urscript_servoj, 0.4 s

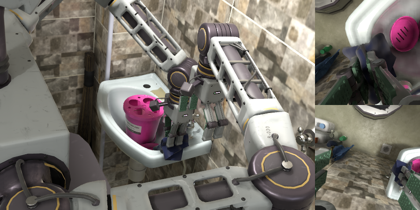R joints 97 17 -85 94 97 -97 77, 506 49 1006, 0 0 -100, 0 100 0, 112. L joints -58 144 37 105 109 -54 51, 550 213 817, 2 0 -100, 0 100 0, 9. Torso joints 266. Camera -32 -648 1634, 42 71 -56, 89 -43 13
servoj([1.6950, 0.3052, -1.4754, 1.6418, 1.6962, -1.6942, 1.3503]) # right
rq_move(0) # right
servoj([-1.0184, 2.5106, 0.6541, 1.8342, 1.8986, -0.9362, 0.8944]) # left
rq_move(234) # left
set_torso([0.266])

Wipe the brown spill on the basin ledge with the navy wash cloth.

servoj([1.6949, 0.3043, -1.4757, 1.6403, 1.6960, -1.6942, 1.3498]) # right
servoj([-0.8079, 2.3717, 0.6077, 1.9611, 1.8498, -1.0033, 0.8834]) # left
rq_move(243) # left
